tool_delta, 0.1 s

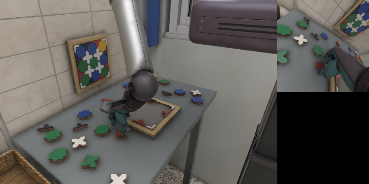R -71 414 505, 0 100 0, -64 0 77, 19, tips 15 23 124, 15 71 126, 7 43 74, -10 40 65, -21 39 59. Base. Camera 449, 0 47 89, 100 1 0

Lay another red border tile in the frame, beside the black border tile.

R500500512500500500493t500505500i500494500m500500500r500500500l500500500 B500500500
